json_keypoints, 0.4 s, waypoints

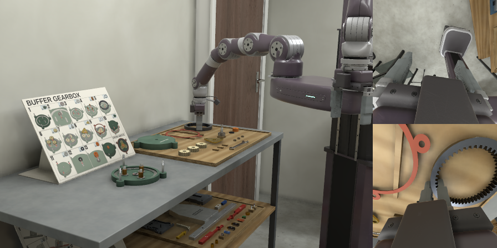R 165 -711 27, 0 1 -100, -42 -91 0, 15. L 247 339 274, 0 0 -100, 0 -100 0, 94. Base. Camera 1122 1193 483, -41 -89 -20, -91 42 1
{"right": {"points": [165.3, -712.2, 147.1, 172.2, -695.8, 27.2, 157.6, -727.2, 27.0]}, "left": {"points": [247.3, 339.3, 394.2, 247.3, 282.4, 274.2, 247.3, 396.4, 274.3]}, "base": [0.0, 0.0, 0.000]}

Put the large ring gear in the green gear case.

{"right": {"points": [164.7, -712.4, 178.6, 168.7, -702.6, 58.6, 160.0, -721.2, 58.5]}, "left": {"points": [247.4, 339.5, 394.3, 247.2, 282.5, 274.3, 247.3, 396.5, 274.3]}}
